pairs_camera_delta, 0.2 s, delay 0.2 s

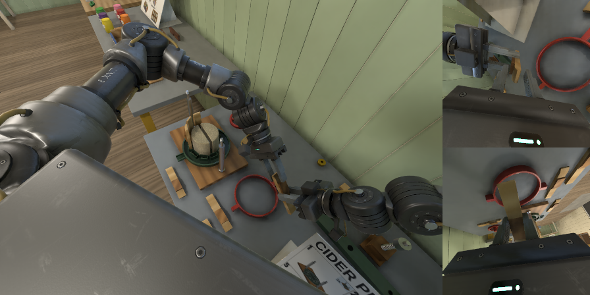R 197 140 567, -50 6 87, -75 47 -46, 27. L 168 87 562, 43 88 19, -50 6 86, 34. Base. Camera 683, 0 -57 -82

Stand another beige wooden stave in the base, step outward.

R: position x=+0 y=+0 z=+0 grip=-27 | L: position x=+0 y=+0 z=+0 grip=-34 | base forward=+0 left=+0 turn_left=+0.0
